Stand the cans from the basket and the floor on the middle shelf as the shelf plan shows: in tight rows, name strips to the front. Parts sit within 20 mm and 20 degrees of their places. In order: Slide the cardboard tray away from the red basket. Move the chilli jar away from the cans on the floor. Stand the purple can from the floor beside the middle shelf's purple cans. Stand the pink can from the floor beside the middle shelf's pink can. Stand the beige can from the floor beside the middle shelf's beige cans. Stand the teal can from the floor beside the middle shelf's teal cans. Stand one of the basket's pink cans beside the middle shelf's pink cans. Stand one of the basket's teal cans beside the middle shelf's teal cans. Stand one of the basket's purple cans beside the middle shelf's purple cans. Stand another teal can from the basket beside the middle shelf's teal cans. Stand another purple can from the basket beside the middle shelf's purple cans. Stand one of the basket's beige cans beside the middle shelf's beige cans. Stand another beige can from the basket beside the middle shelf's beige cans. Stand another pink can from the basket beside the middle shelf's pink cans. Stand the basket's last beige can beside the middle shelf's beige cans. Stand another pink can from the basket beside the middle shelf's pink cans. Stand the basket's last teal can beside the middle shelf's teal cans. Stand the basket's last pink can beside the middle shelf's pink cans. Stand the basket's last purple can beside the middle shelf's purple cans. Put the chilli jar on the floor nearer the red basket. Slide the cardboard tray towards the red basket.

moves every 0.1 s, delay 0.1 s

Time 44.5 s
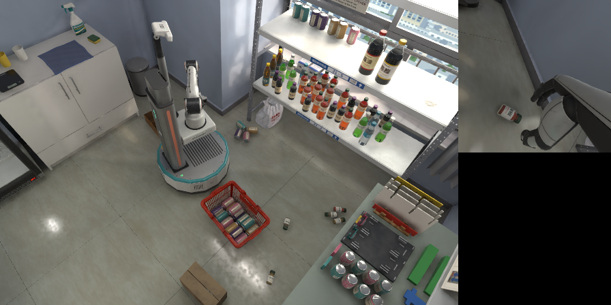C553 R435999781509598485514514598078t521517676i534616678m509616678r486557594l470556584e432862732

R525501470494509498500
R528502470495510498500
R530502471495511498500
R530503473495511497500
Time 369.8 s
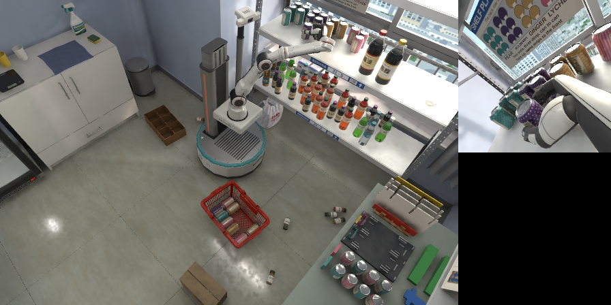C553 R647791748437527573576505565059t521524676i533604678m509606677r486561579l469560572e563805671

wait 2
Rt501516498i500493499m500491498
R499498499t499500500i500499500m500499500
Rt500499500i500501500m500501500
R498499499t500499500i500502500m500502500
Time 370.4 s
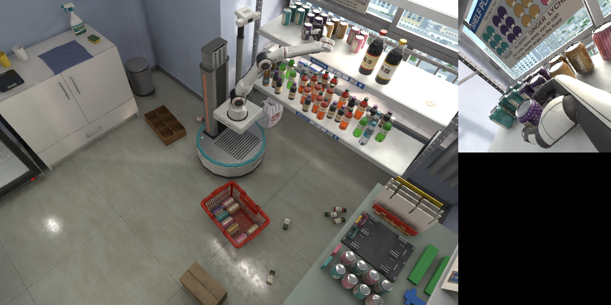C553 R647791748437527572576505565062t521522677i534604678m509607678r486561579l469560572e563805671

Rt501499500i500503500m500502500
R499498500t501498500i500503500m500502500
R499497500t501495500i500509500m500507500r500498505l501498504
R500497498t500496500i500507500m500506500l500498504
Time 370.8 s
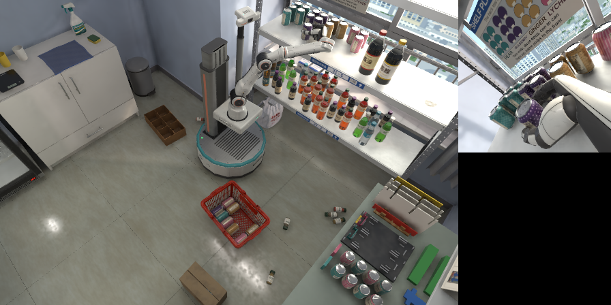C553 R647791748437527572576505565067t521521677i534608678m509610678r486561579l469560572e563805671

R505498493t500498500m500503500r500496506l501497508
R510499487r500498507l500499505
R512500483500503500500t500501500r500500506l500500504
R509499482500506499500t500504500i500497500m500497500r500500507l501499505
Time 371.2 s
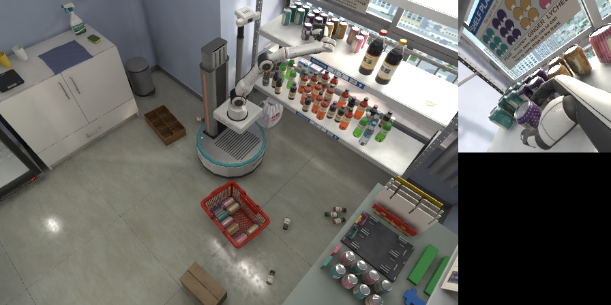C553 R650791744437527573577505564075t521518677i534614678m509614678r486557588l469557580e567807670

R502499485500510498500t500510500i500491500m500492500
R497500488499514498500t500512500i500488500m500488500
R492501491499516498500t500511500i500488500m500488500
R490502492498518497500t500503500i500493500m500495500
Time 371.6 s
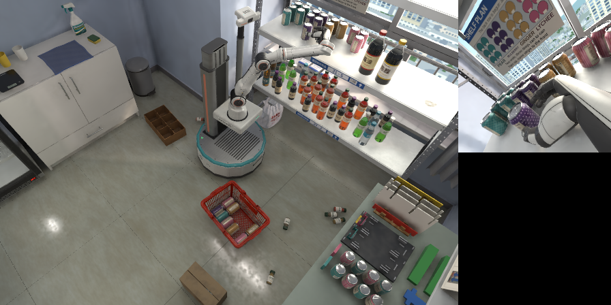C553 R652791738451528582586504550055t521528677i534604678m509604678r486557594l470555584e552800668

R489502493497519497500t500502500m500497500
R488501494497518498500t500499500
R488502498497517498500t500505499i500497499m500496499r500500499l500500499
R488502501497516498500t500502500i500500499m500499500r499500500l501500500
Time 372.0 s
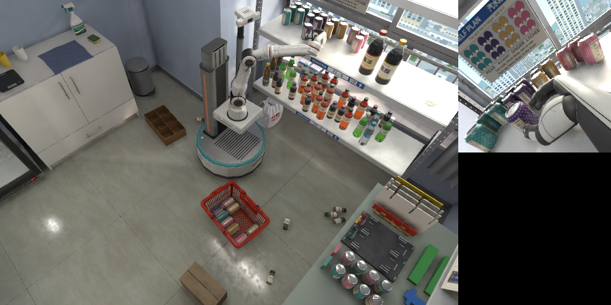C553 R649792736475532592597502526047t522531677i534599678m509600678r486557594l470555584e529795668

R490501502498513498500t500504499i500498499m500498499
R493501502498509499500t500500501i500502500m500501500r500500501l500500501
R496501504499504499500
R497499507
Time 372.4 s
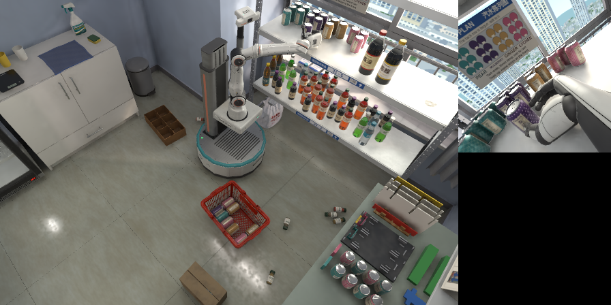C553 R647793737492534594600500509043t522534677i534598677m509598677r486557594l470555585e518795668

R498499509m500501501
R498499511
R498499513t500501499
R497499517
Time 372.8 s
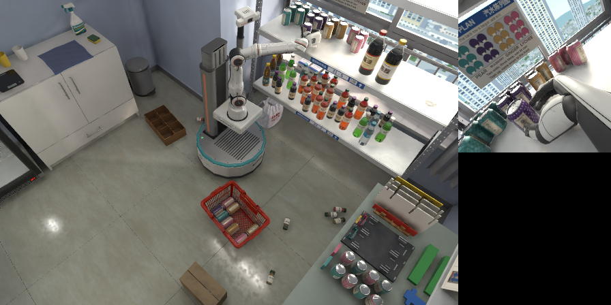C553 R646793742492534594600500509045t521533677i534600678m509599678r486557594l469555585e518795667

R497499519i500499501
R497499521
R497499519
R497499516500501500500
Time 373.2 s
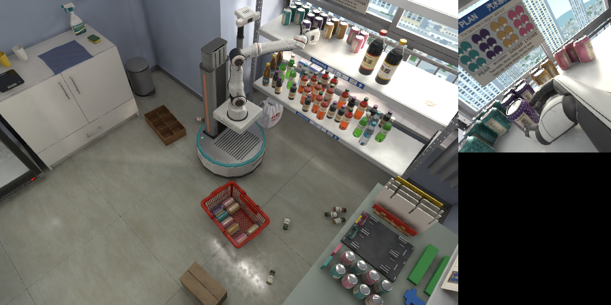C553 R646793751492534594600500509045t521534676i534600679m509599678r486557594l469555585e518794667

R497499512i500498499
R498499510
R499500507
R499500506
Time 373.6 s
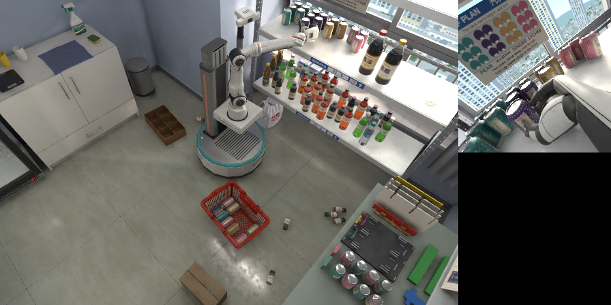C553 R645793756492534594600500508044t521533676i534599678m509599678r486557594l469555585e519794667

R498499506
R498499505
R499500503
Rt500501501
